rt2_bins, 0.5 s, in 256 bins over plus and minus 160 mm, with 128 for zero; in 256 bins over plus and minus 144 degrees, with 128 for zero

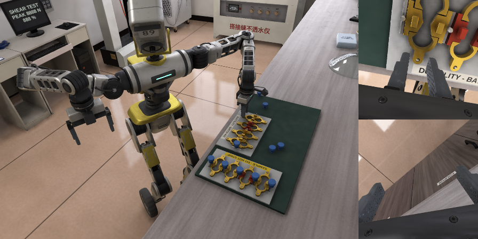R 292 -362 297, 0 0 -100, 0 100 0, 110. L 261 351 52, 0 0 -100, 47 -88 0, 27. Base. Camera 1043 -392 881, -70 34 -63, 49 87 -8

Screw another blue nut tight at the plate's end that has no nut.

0 128 128 128 128 128 128 0 128 128 159 128 128 128 192 128 128 128
